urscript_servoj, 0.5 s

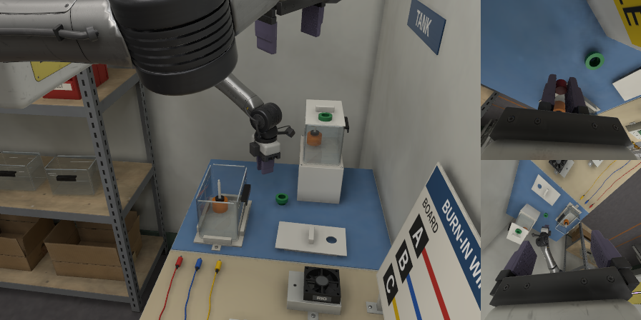R joints 91 18 -74 95 95 -97 121, 502 6 594, -1 15 -99, -68 -72 -11, 94. L joints 29 50 -63 81 -124 63 64, 437 379 100, 0 0 -100, 54 -84 0, 19. Torso joints 583. Camera 515 -682 750, -13 85 -51, 99 14 -2
servoj([1.5886, 0.3104, -1.2994, 1.6577, 1.6533, -1.6953, 2.1155]) # right
rq_move(0) # right
servoj([0.5120, 0.8641, -1.1070, 1.4156, -2.1719, 1.0976, 1.1149]) # left
rq_move(204) # left
set_torso([0.583])

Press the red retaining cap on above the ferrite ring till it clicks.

servoj([1.5893, 0.3105, -1.2994, 1.6574, 1.6537, -1.6963, 2.1153]) # right
servoj([0.5361, 1.0214, -1.1728, 1.8467, -2.2085, 1.2225, 1.0667]) # left
rq_move(224) # left
